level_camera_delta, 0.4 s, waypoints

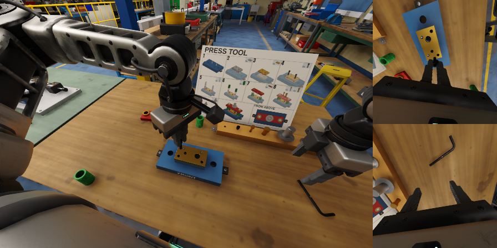R 311 315 151, 0 100 0, -28 0 -96, 72. L -17 279 211, 1 100 1, -71 1 -70, 12. Base. Head 19 46. Camera 409, 0 72 70, 100 0 0

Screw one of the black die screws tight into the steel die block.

R500500500501500500500 L493517494499500500489 B500500500 E500500
